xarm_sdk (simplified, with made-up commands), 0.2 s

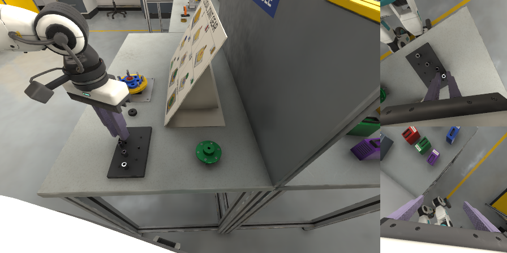R 310 -340 230, 0 0 -100, -64 -77 0, 128. L 359 282 36, 0 0 -100, 10 100 0, 21. Base. Head 15 49. Camera 145 21 386, 63 17 -76, 27 -96 0
right.set_servo_cartesian([309.7, -339.9, 229.6, -179.9, -0.1, -39.9])
right.set_gripper_position(850)
left.set_servo_cartesian([359.1, 281.7, 36.0, -180.0, -0.2, 174.5])
left.set_gripper_position(137)
base.move(0.0, 0.0, 0.0)
head.move(15.4, 49.4)

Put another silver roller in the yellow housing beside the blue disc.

right.set_servo_cartesian([309.8, -339.8, 229.3, -179.9, -0.1, -39.9])
left.set_servo_cartesian([359.2, 281.7, 36.2, -180.0, -0.1, 174.5])
left.set_gripper_position(0)
base.move(-0.1, 0.1, 0.0)
